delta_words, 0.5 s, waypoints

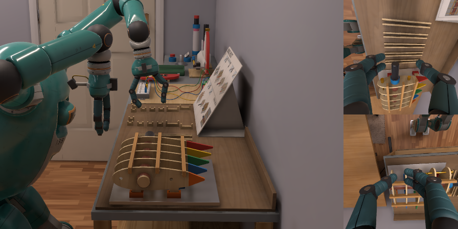R -183 427 1279, 0 100 0, 1 0 100, 15, tips 0 -17 146, 12 15 147, -12 15 146. L -66 457 1656, 17 98 -9, 98 -17 1, 66, tips 0 42 145, 12 -41 146, -12 -41 146. Base. Camera 628, 0 29 96, 100 -1 0

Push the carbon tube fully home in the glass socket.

done
